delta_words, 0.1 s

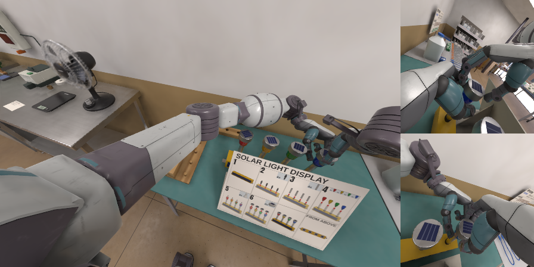R 477 426 266, 0 100 -1, 80 1 60, 63, tips 20 17 153, 34 100 155, 9 102 155. L 480 466 277, -21 44 -87, -97 0 24, 33, tips 21 -21 153, 22 -95 154, 9 -55 89. Base. Camera 689, 0 75 66, 100 0 0

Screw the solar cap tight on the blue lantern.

R up 13t501499501i499498500m500499500 L right 3 up 5 away 10 open 2t500502500i500498500m500501503 B500500500
